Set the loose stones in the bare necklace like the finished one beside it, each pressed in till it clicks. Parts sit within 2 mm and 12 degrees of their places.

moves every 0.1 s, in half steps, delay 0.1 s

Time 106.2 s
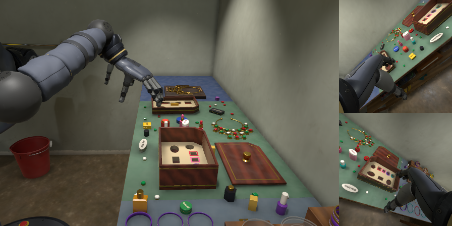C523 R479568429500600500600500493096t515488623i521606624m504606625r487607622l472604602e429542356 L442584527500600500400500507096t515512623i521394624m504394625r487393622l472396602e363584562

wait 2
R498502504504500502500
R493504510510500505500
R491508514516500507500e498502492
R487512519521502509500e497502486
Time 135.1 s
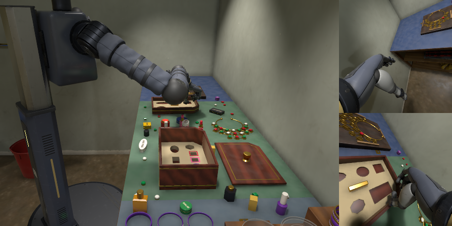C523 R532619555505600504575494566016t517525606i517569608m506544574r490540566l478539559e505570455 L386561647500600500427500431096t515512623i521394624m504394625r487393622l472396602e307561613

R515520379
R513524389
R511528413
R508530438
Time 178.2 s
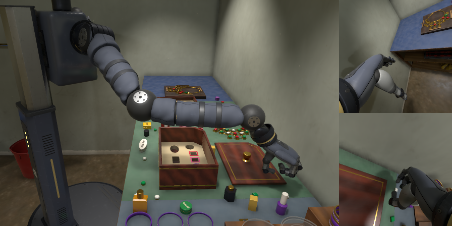C523 R587620402504600499598496479015t517526606i517568608m506543574r490540566l479539560e482569418 L386561647500600500427500431096t515512623i521394624m504394625r487393622l472396602e307561613

R514546463
R507532484498502500500
R502518496498502500500
hold
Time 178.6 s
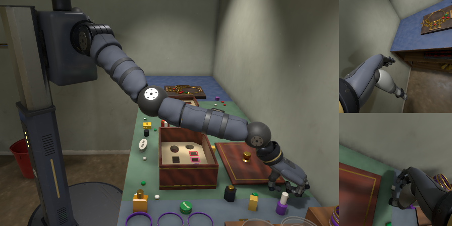C523 R590628395505600499597495476015t517526606i517568608m506543574r490540566l479539560e489567424 L386561647500600500427500431096t515512623i521394624m504394625r487393622l472396602e307561613

R500502500
hold
R500502500
hold
hold
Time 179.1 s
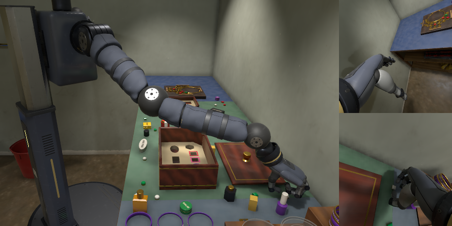C523 R590629395505600498597495475015t517526606i517568608m506543574r490540566l479539560e489568425 L386561647500600500427500431096t515512623i521394624m504394625r487393622l472396602e307561613

R500498500
hold
R500500500t500504500i500496500
R504512498500506500500t500505500i500495500
R508522496500510500500i500495500
R506520498i501495500
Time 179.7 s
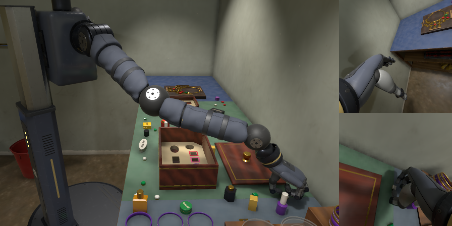C523 R590631395505600498596495472010t517529606i517565608m506543574r490540566l479539560e490568425 L386561647500600500427500431096t515512623i521394624m504394625r487393622l472396602e307561613

R502510500500502500500t500501500i501495500
Rt500502501i501495500
Rt500503501i500495500
Rt500503500i500495500
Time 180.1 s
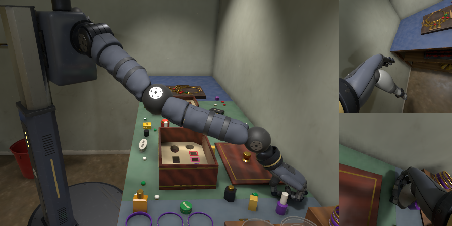C523 R591632395505600498595495470004t517532606i519559608m506543574r490540566l479539560e492567428 L385561647500600500427500431096t515512623i521394624m504394625r487393622l472396602e307561613

Rt500500499i500499499
Rt501501499i501497498m500500499l500500499
Rt501504498i501496497m500500497r500500497l501500497
hold
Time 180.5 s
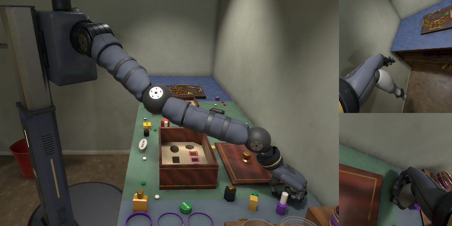C523 R591632395505600498595495470003t518533606i519557608m506543573r490540566l479539559e492567428 L386561647500600500427500431096t515512623i521394624m504394625r487393622l472396602e307561613

R500492502i501495498m500500497r500500497l501501497
R498480506m500500497r500500497l501500497
R493460522500498500500m500500497l500500498
R485448543500494500500m500500497r500500497l500500498
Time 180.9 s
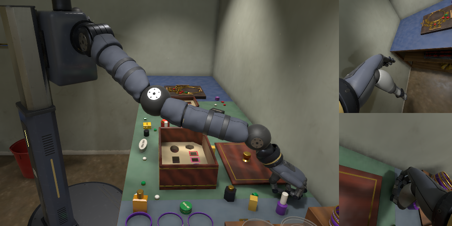C523 R590630396505600498595495471002t518534606i519557608m506543569r490540561l480539555e491568426 L386561647500600500427500431096t515512623i521394624m504394625r487393622l472396602e307561613

R476444571500490500500
R470446594502488500500m500500497r500501497l500501498
R470454608502486500500e459510476
R471460615500486500500
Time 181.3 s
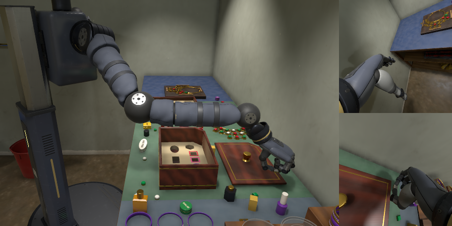C523 R585618412505600499597495478002t518534606i519558608m506543566r490540558l479540553e480570418 L386561647500600500427500431096t515512623i521394624m504394625r487393622l472396602e307561613

R471466616500484500500t499503498i500494497m500501498r499501499l500501499
R473470619502484502500
R475474623502484502500
R479476623502484500500m500501499r500501499l500501499
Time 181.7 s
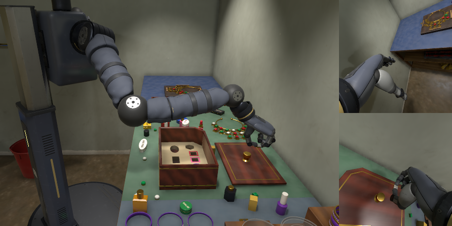C523 R579611436505600499599495488002t518534606i518558608m506544563r490541557l478541552e475572416 L386561647500600500427500431096t515512623i521394624m504394625r487393622l472396602e307561613

R481480623502484500500e521498513
R483482623502484500500
R483482625500484502500
R485484625500484500500
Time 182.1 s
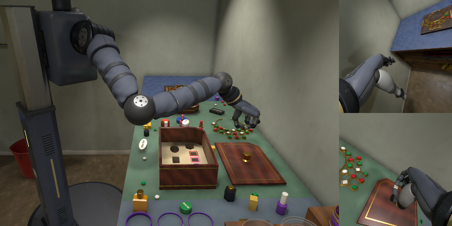C523 R575607463506600500600494500003t518534606i518558608m506545563r490542556l478542551e479573419 L386561647500600500427500431096t515512623i521394624m504394625r487393622l472396602e307561613

R487486625502484500500
R487488625502484500500
R487488625502484500500
R487492625502484500500
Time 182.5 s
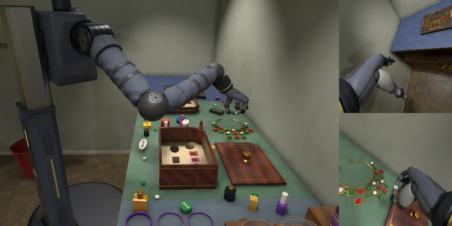C523 R572604490506600500599495511003t518534606i518558608m506545563r490542556l478542551e488573428 L386561647500600500427500431096t515512623i521394624m504394625r487393622l472396602e307561613

R487492625500484500500
R486492627500486500500
R485494625502486500500
R483496625502484500500
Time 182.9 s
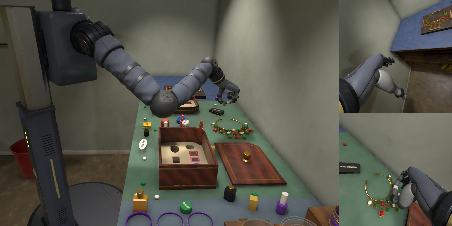C523 R569603517505600501597495522003t518534606i518558608m506545563r490542556l478542551e496578445 L386561647500600500427500431096t515512623i521394624m504394625r487393622l472396602e307561613

R481498623500484500500
R481498623500484500500
R477500623500484500500
R473500623502484500500
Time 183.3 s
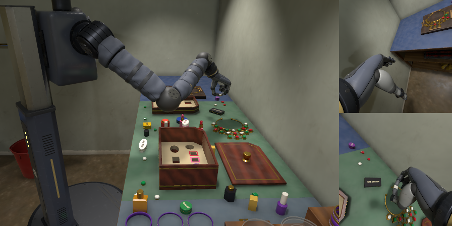C523 R565602543505600501594495533003t518534606i518558608m506545563r490542556l478542551e500581466 L386561647500600500427500431096t515512623i521394624m504394625r487393622l472396602e307561613

R469502620502484500500
R465504618502486498500
R459506616500486498500
R455506616500484500500
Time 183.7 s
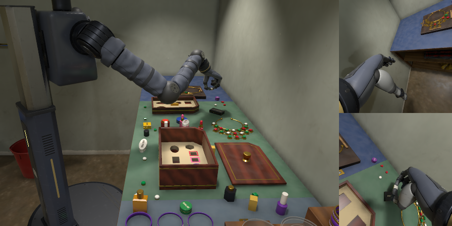C523 R557603569505600502590495544003t518534606i518558608m506545563r490542556l478542551e500581485 L386561647500600500427500431096t515512623i521394624m504394625r487393622l472396602e307561613

R449508613500484500500
R443510611502484500500e482486575
R435514608502484500500
R428516602500486500500
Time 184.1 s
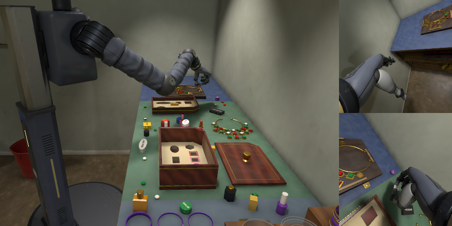C523 R546605593504600503584495554003t518534606i518558608m506545563r490542556l478542551e496578503 L386561647500600500427500431096t515512623i521394624m504394625r487393622l472396602e307561613

R418522599500486500500
R410526597502484498500
R401534588502486498500
R395540580500486500500e453500551
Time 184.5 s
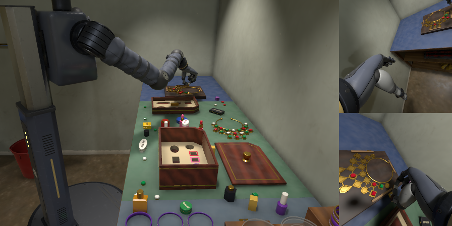C523 R528610614504600503577495563003t518534606i518558608m506545563r490542556l478542551e488576518 L386561647500600500427500431096t515512623i521394624m504394625r487393622l472396602e307561613

R414546565500488500500e468492540
R441546549502492500500e482484531
R470542530e493482520
R489534513500498500500e501486510
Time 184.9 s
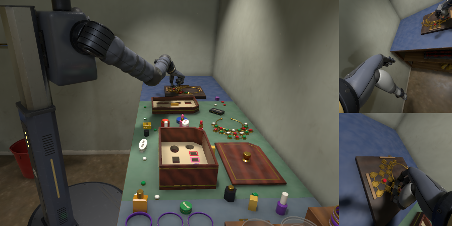C523 R512620627504600503573495569003t518534606i518558608m506545563r490542556l478542551e481575528 L386561647500600500427500431096t515512623i521394624m504394625r487393622l472396602e307561613

R500524504e506492502
R500518500e504496500
R500512498e504496498
R502506498e506496498
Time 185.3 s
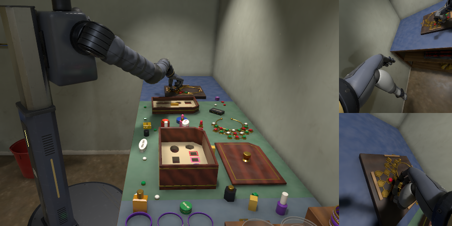C523 R511625628504600503572495569003t518534606i518558608m506545563r490542556l478542551e481573529 L386561647500600500427500431096t515512623i521394624m504394625r487393622l472396602e307561613

R502502500e504496498
hold
hold
hold
R500500500t500501499i501497498
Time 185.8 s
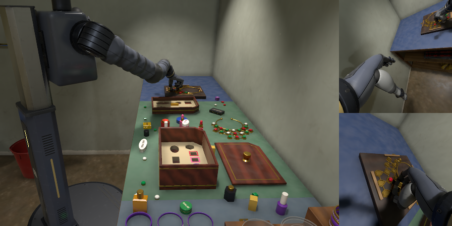C523 R511625628504600503572495569003t518534606i518558608m506545563r490542556l478542551e482572529 L386561647500600500427500431096t515512623i521394624m504394625r487393622l472396602e307561613

R500498500t500500501i500499500
Rt500498500i500502500e508492498
R500496500t500497501i500503500
R502488498t500496500i499504499
R500482498t500496500i499506500m500499503r500499502l500499501
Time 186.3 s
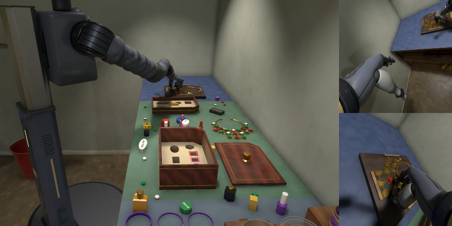C523 R511625628504600503572495569006t518532607i518559608m506545563r490542556l478542551e483571529 L386561647500600500427500431096t515512623i521394624m504394625r487393622l472396602e307561613

Rt500499499i499504500m500499506r500497503l501497503
Rr500499506l500499504
R502500500t500501500m500500506r500500504l500499503
Rm500500506r500499503l500501504
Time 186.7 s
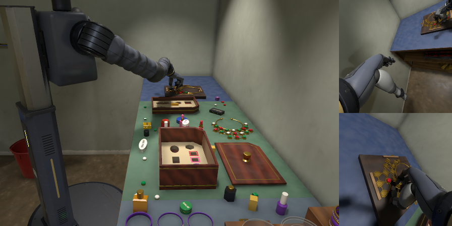C523 R511623628504600503572495569010t518529606i517565608m506544568r490540560l478540554e484571529 L386561647500600500427500431096t515512623i521394624m504394625r487393622l472396602e307561613

Rt500504500i501495499m500500505r500500505l501499505
R500500498502500502500t500505500i501494500m500500503
hold
R500500498i500495500
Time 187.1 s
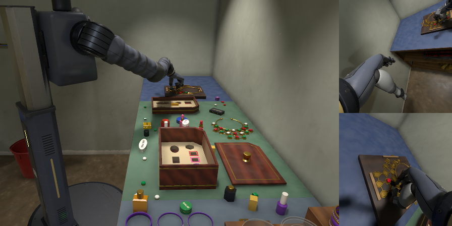C523 R511623628504600504572495569005t518532606i518561608m506544574r490540566l479539559e484571528 L386561647500600500427500431096t515512623i521394624m504394625r487393622l472396602e307561613

Rt500501500i500495500
Rt500502500i501495500
R500502500t500503500i501495500
Rt500503500i501495499
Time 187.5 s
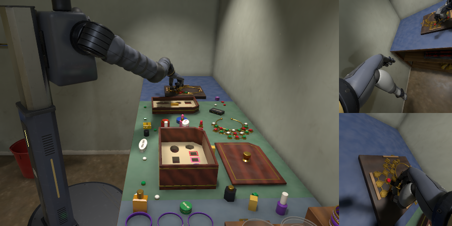C523 R511623628503600504572495569000t518535606i519555608m506544574r490540566l479539560e484571528 L386561647500600500427500431096t515512623i521394624m504394625r487393622l472396602e307561613

R500502500t500503500
R500506500t500503500
R500512500t500504500
R500514500t500504500
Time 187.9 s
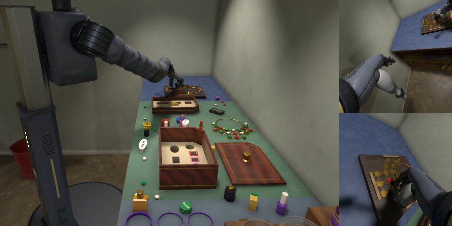C523 R511623628503600504572495569000t518538606i520551608m506544574r490540566l479539560e484571528 L386561647500600500427500431096t515512623i521394624m504394625r487393622l472396602e307561613

R500518498t500501500
R500522498t501503498i501496498m500500499r500500499l500500499
R502526498t501507496i501492495m500500497r500500497l500500497
R502526496t502510495i502489494l501500497
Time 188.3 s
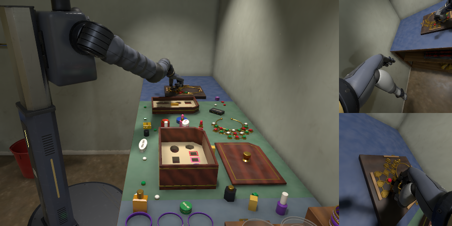C523 R511624628504600505572494569000t517540605i520551607m506544574r490540566l479539560e483571529 L385560647500600500427500431096t515512623i521394624m504394625r487393622l472396602e307561613

Rm500500497r500500497
Rm500500497r500500497l501501497
Rm500500497r500500497
R502518494t503509496i502491495l500500498
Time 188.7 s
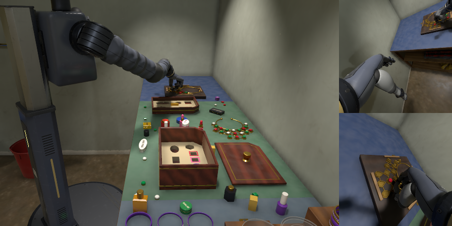C523 R511624629504600505572494569000t516541604i520550606m506544570r490540562l479539556e483571529 L385561647500600500427500431096t515512623i521394624m504394625r487393622l472396602e307561613

R502502494t502504499i500497498m500499500r500500501l501500501
R504484494t502494502i499509501m500499503r500500503l500500503e512490495
R502466496t501487503i498517501m500499504r500500504l500500503
R500450500t500485502i498516501r500501503l500500503
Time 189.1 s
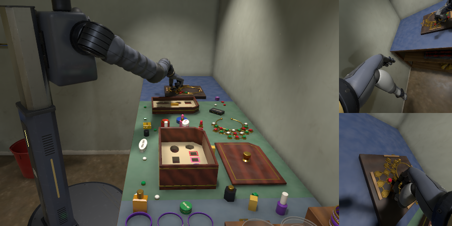C523 R511623628503600504572495569000t517540604i519552607m506543570r490540562l479540556e484571528 L386561647500600500427500431096t515512623i521394624m504394625r487393622l472396602e307561613

R498434500m500500502r500500502l500500502
R500418500m500501502r500500502
R500408500l500499501
R500412500
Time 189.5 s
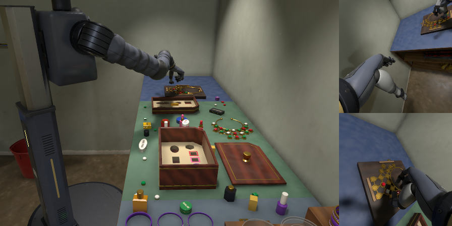C523 R511609628503600504572495569015t517526606i517568608m506543573r490540566l479540559e487567528 L386561647500600500427500431096t515512623i521394624m504394625r487393622l472396602e307561613

R500424500
R500444498e514472505
R500470500
hold
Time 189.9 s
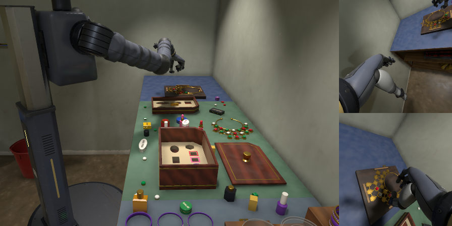C523 R511594628503600504572495569016t517525606i517568608m506544574r490540566l479539560e490560529 L386561647500600500427500431096t515512623i521394624m504394625r487393622l472396602e307561613

hold
hold
B500500499
B500500490
B500500473
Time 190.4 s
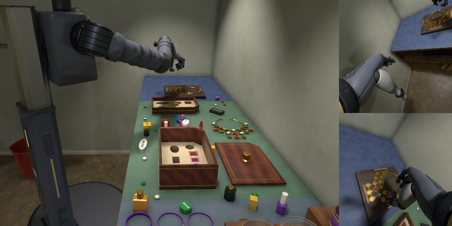C523 R511592628503600504572495569016t517525606i517568608m506544574r490540566l479539560e491559529 L386561647500600500427500431096t515512623i521394624m504394625r487393622l472396602e307561613

R504502496 L504500498 B500500454
R506502494 B500500442
B500500437
L502498498 B500500439
